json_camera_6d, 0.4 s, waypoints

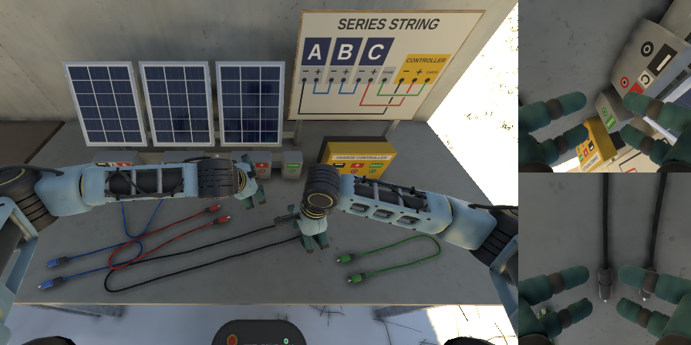R 122 167 577, 0 63 77, -28 -74 61, 23, tips 19 -20 107, 19 19 107, -19 19 107, -19 -19 107. L -16 27 594, 29 7 96, -36 -91 18, 30, tips 18 23 109, 19 -23 109, -19 -23 109, -19 23 109. Base. Head 0 51. Camera 1460, 0 -63 -78
{"right": {"position": [0.122, 0.167, 0.577], "rotation": [-0.959, 0.221, -0.177, -0.283, -0.741, 0.609], "gripper": 0.023, "thumb": [0.019, -0.020, 0.107], "index": [0.019, 0.019, 0.107], "middle": [-0.019, 0.019, 0.107], "ring": [-0.019, -0.019, 0.107]}, "left": {"position": [-0.016, 0.027, 0.594], "rotation": [-0.886, 0.398, 0.239, -0.364, -0.915, 0.176], "gripper": 0.030, "thumb": [0.018, 0.023, 0.109], "index": [0.019, -0.023, 0.109], "middle": [-0.019, -0.023, 0.109], "ring": [-0.019, 0.023, 0.109]}, "base": [0.000, 0.000, 0.000], "head": [0.001, 0.885]}

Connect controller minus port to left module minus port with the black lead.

{"right": {"position": [0.123, 0.184, 0.599], "rotation": [-0.959, 0.225, -0.176, -0.285, -0.741, 0.609], "gripper": 0.026, "thumb": [0.019, -0.021, 0.109], "index": [0.019, 0.021, 0.109], "middle": [-0.019, 0.021, 0.109], "ring": [-0.019, -0.021, 0.109]}, "left": {"position": [-0.016, 0.027, 0.594], "rotation": [-0.887, 0.396, 0.238, -0.362, -0.916, 0.175], "gripper": 0.030, "thumb": [0.018, 0.024, 0.109], "index": [0.019, -0.023, 0.109], "middle": [-0.019, -0.023, 0.109], "ring": [-0.019, 0.023, 0.109]}, "base": [0.000, 0.000, 0.000], "head": [0.001, 0.885]}
